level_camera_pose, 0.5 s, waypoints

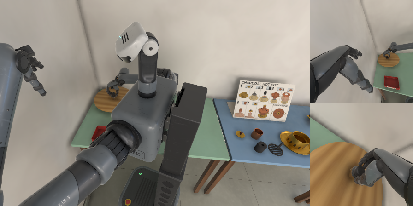R -296 823 982, 1 100 0, -99 1 15, 39, tips 17 19 124, 26 74 125, 6 74 125, -13 40 62. L -353 297 414, 11 94 31, 50 21 -84, 96, tips 17 13 122, 29 -106 123, 6 -107 125, -18 -107 121. Base. Camera 1678, 3 68 73, 100 -5 0
R426706496501600500401501515039t500500500i500500500m500500500r500500500 L412574354511594531550521416096t500500500i500500500m500500500r500500500 B500500500

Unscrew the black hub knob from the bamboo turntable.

R425706496501600500468500595039t500499500r500500504 L411574353511594531550521416096
